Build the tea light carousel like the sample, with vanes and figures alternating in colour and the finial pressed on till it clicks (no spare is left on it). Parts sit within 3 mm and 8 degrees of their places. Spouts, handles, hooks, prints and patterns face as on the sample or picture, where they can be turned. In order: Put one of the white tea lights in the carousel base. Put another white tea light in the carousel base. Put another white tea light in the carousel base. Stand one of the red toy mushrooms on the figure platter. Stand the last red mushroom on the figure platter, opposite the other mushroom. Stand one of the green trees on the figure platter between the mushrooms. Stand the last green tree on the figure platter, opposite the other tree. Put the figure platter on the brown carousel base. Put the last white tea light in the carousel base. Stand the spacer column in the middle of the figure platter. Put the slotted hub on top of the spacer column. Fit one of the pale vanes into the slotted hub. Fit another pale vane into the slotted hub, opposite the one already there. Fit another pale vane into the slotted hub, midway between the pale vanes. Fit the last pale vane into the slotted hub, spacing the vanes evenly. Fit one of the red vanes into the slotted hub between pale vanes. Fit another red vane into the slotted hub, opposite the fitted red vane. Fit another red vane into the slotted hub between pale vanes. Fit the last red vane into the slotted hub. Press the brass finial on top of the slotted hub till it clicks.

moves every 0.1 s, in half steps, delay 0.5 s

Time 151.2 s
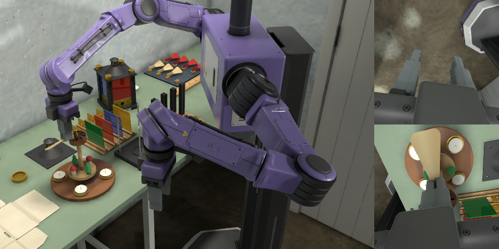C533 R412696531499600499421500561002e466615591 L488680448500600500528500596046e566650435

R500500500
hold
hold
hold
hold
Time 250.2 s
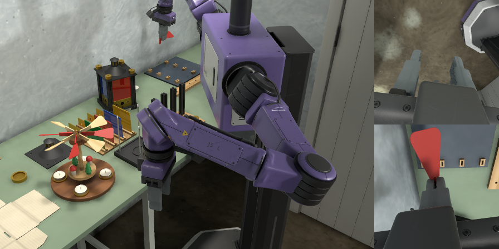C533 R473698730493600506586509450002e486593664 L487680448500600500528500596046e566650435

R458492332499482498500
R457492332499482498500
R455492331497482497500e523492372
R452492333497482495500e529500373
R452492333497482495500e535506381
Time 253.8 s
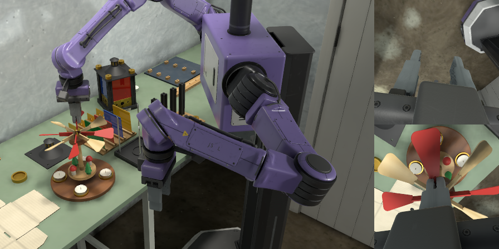C533 R417691548499600502599501513002e474597595 L488680448500600500528500596046e566650435

R500516500504502501500
R501516502e494508499
R500514500e490508506
R500514500500498500500e487508511
R500514500500496500500e487510509
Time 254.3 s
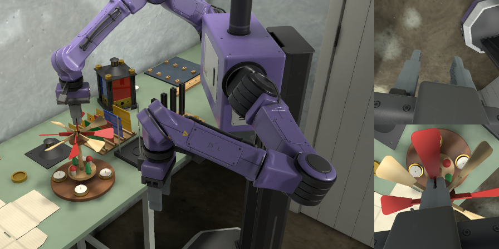C533 R417693548499600505599500511002e474599594 L488680448500600500528500596046e566650435

R498516500500494500500e490510506
R498516501500494500500e491510502
R498518501
R500520502
R500522502
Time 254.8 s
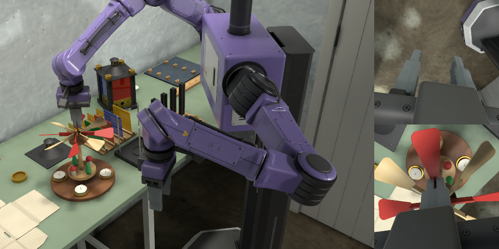C533 R417696548499600506599500511002e473600593 L488680448500600500528500596046e566650435

R500520502
R498500500500500500500
R500500500
hold
hold
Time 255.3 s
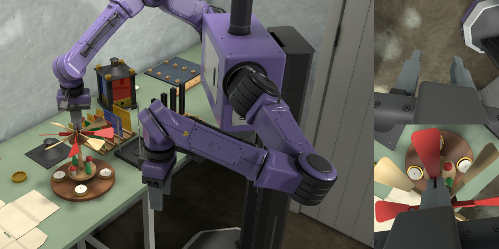C533 R417698548499600506599501514002e471602594 L488680448500600500528500596046e566650435

hold
hold
R500498502500500498500
R500496502
hold
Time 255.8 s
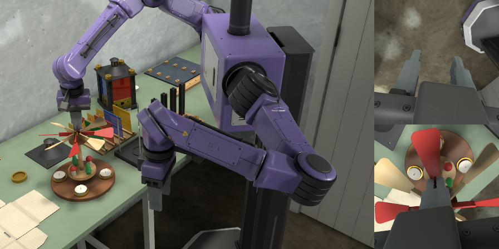C533 R417698548499600506599501514002e471602594 L488680448500600500528500596046e566650435

R500496502500500500511
hold
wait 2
R500498500
R500486500
R502472500
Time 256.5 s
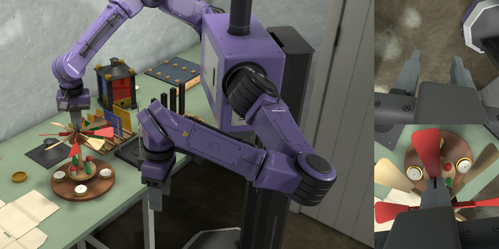C533 R416698548499600506599500514014e471602594 L488680448500600500528500596046e566650435

R501456502
R506446510500502500500
R514450535502508500500
R524462566502516500519
R538480603502524499500e534438554
R547494630504530499500e539436566
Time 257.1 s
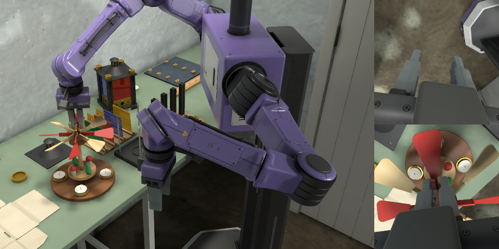C533 R416696549499600506599500514013e472601595 L487680448500600500528500596046e566650435

R555506646504534499500
R558512653504536499500
R559514656504536499500
R559514656505536497500e542458562
R559514656505536497500e540464560
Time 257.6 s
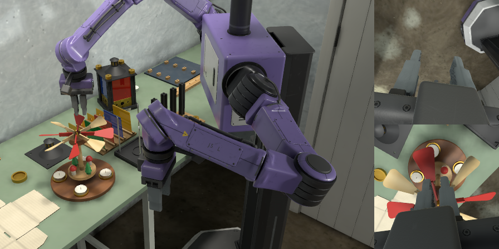C533 R420687560499600507600500505013e478589603 L488680447500600500528500596046e566650435

R562514654505536497500e538470559
R563514655507536498500e540474554
R566514651507536498500e540478552
R569514650507536498500
R573514649505536497500
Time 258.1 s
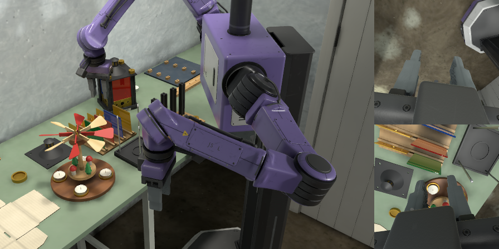C533 R430689587501600509599500483032e485580614 L488680448500600500528500596046e566650435

R576516647505536497500e536486528
R580516647505538497500e532488521
R585514644505538497500e525492515
R588512640505538495500e518494511
R593514637505536495500e507498506
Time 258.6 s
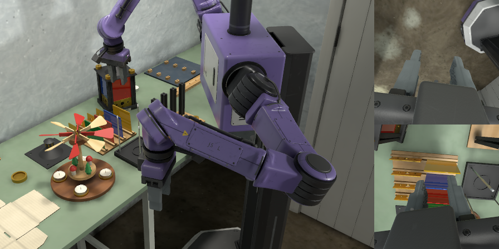C533 R442692618505599511591500459032e493575626 L488680448500600500528500596046e566650435

R593514635505536495500e495502503
R598514635505536495500e484506504
R600512633505536495500e476510512
R604512632505536495500e471514524
R607512629505536495500e470518536
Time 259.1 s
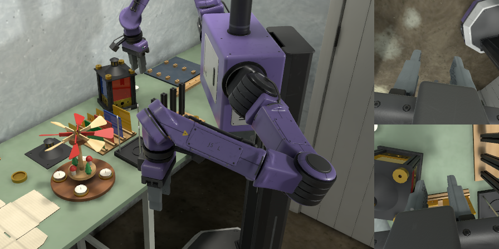C533 R458695648510599511577499437032e500572632 L488680448500600500528500596046e566650435

R610514627505536495500e474522551
R612516626505536495500
R613522624505536495500e483534582
R613528624505534495500e487540592
R611538622503534495500e492550603
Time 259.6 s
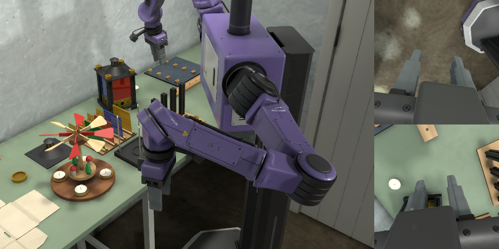C533 R477698674516598509559498419032e498574635 L488680448500600500528500596046e566650435

R610550619503534495500e495562608
R604568611503532495500e497578615
R593586602504528493500e502592614
R574600581503522495500
R552606557503514497500
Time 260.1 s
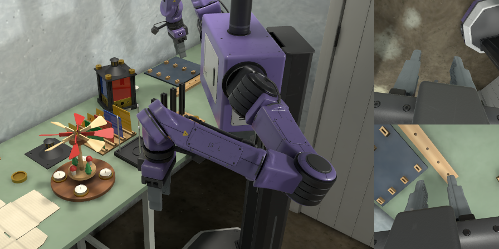C533 R498702699520598506537499407032e495579649 L488680448500600500528500596046e566650435

R529590532
R514566516
R504536507
R501516504502500499500
hold
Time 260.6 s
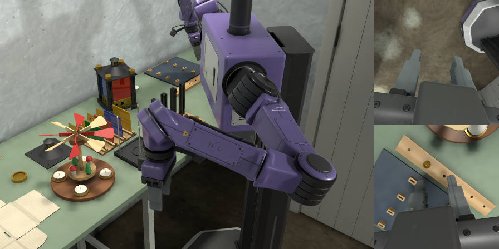C533 R517717720524597502516498401032e495594672 L488680448500600500528500596046e566650435

hold
hold
R500510502
R500520502
R500532500
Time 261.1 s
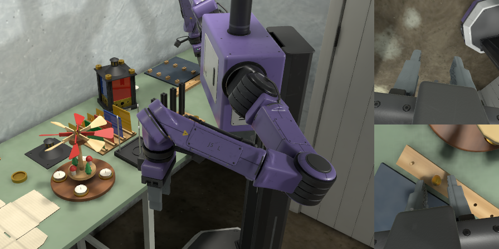C533 R521730724525597502512499401032e495605681 L488680448500600500528500596046e566650435

R500538500
R500534500
R500524500
R500512500
R500504500502500500468
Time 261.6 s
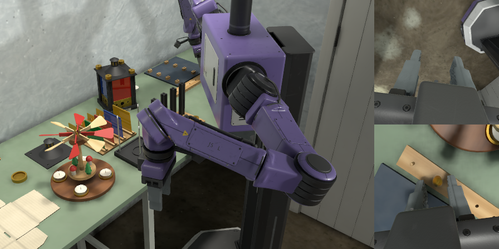C533 R521731725525597502512499401032e495606682 L488680448500600500528500596046e566650435

R500502500
hold
hold
R500498500
R500488500
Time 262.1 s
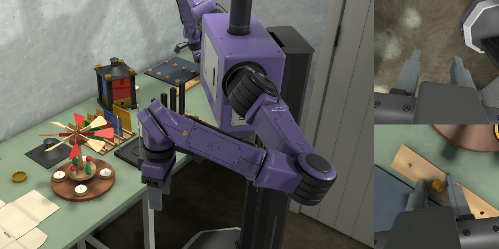C533 R521737725525597502512499401032e495611684 L488680448500600500528500596046e566650435

R500474498
R497456495
R490444489500496500500
R471440468500484500500
R450442444498472500500
R428448418498462500500
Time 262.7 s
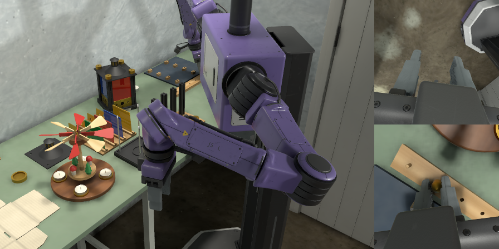C533 R521737725525597503512500401016e495610684 L488680448500600500528500596046e566650435

R414456399498454500500
R407462389500450500500
R403466386500448500500
R401466386498446500500
R401466386498446500500
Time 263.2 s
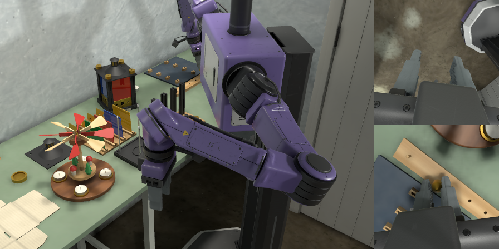C533 R517727721525597505519500402016e493601677 L488680448500600500528500596046e566650435

R400466383498446500500
R400466383498446501500e493462383
R400466383498448501500e503466383
R402466382498446501500e515470386
R405466381500446502500e523474388
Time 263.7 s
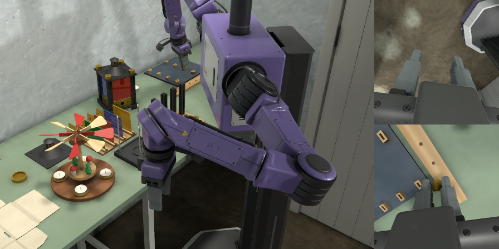C533 R497718697521597514554500416016e483588652 L488680448500600500528500596046e566650435

R408466377500446500500e532478393
R408466375500446500500e539480403
R411466374498446500500e545484413
R413466372498446501500
R416464369498446501500
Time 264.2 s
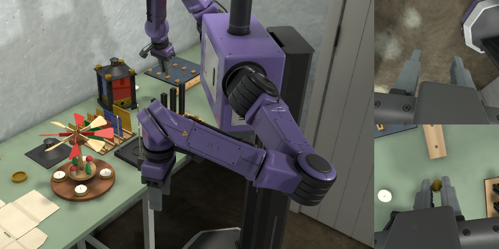C533 R479712675516597520579500439016e482582631 L488680448500600500528500596046e566650435

R418464368498446501500
R421464364498446500500e538492464
R424464361496446499500e527490492
R425464359496446499500e515488514
R427462357498446501500e506492518
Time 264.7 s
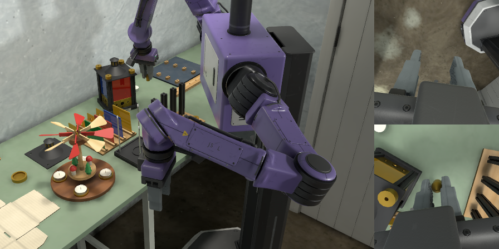C533 R462705650507596525596500473016e490578610 L488680448500600500528500596046e566650435

R430462356498446501500e495496521
R434462355498446501500e489502512
R438462354498446501500e476506514
R441464353498446501500e472512505
R443462351498448501500e469518494
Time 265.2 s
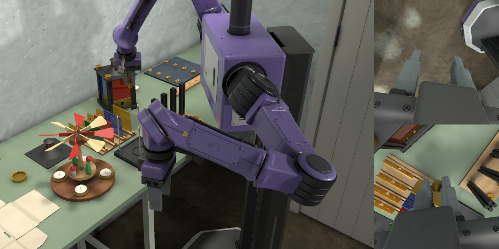C533 R448698623498597526599499511016e497577603 L488680447500600500528500596046e566650435

R445464352498448501500e460524494
R447464352498446501500e455530490
R447464352498446501500e453534482
R447464352498446500500e454540470
R448468357498448500500e457546460
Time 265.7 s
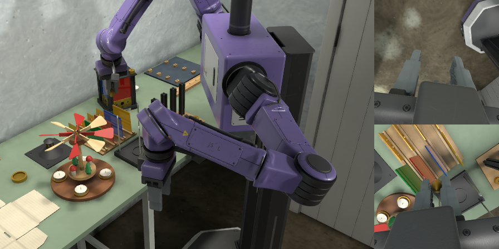C533 R435691593489597523588499547016e494577605 L488680448500600500528500596046e566650435

R453474362498450500500e452554463
R460488382500458502500e452558471
R468502407500466502500e457554476
R479518445e467542485
R489524472e477528494
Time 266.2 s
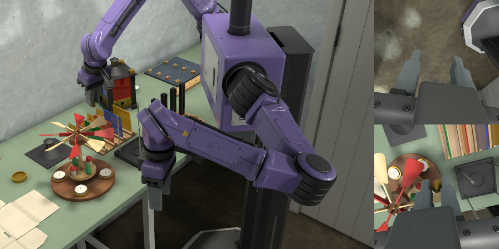C533 R425684563481597517564499577016e486583602 L488680448500600500528500596046e566650435

R496522491498496501500
hold
hold
hold
hold
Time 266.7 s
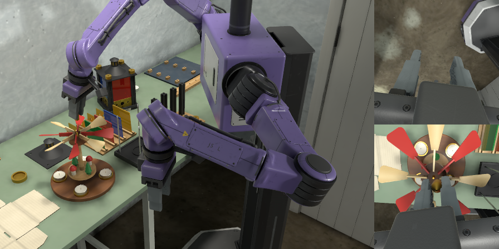C533 R418682540478597511541499591016e477594595 L488680447500600500528500596046e566650435

R500502502
R500506502
R500510502
R500514500
R500514500
R500514500
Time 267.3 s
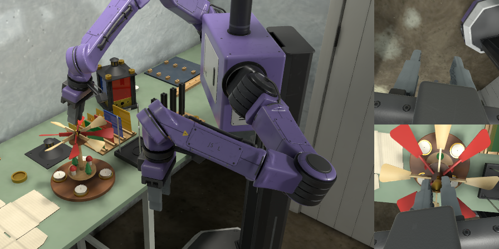C533 R417685539477597510539500592016e475596595 L488680448500600500528500596046e566650435

R500514500
R502514500e491510502
R502516500e486512505
R500516500e483514508
R500514502e486512505
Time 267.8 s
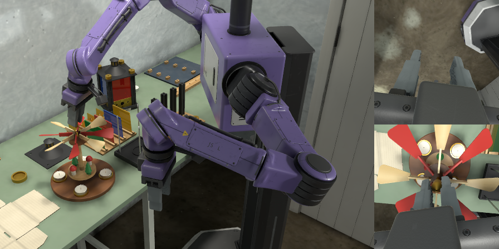C533 R417687539477597510539500592016e475597595 L488680448500600500528500596046e566650435

R500514502
R500514500
R502514500
R500514500
R500514500
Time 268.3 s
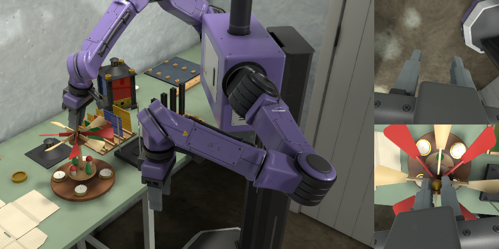C533 R417690539477597510539500592016e473599595 L488680448500600500528500596046e566650435

R500516500
R500516500
R500516502
R500516502
R500518502500500498500
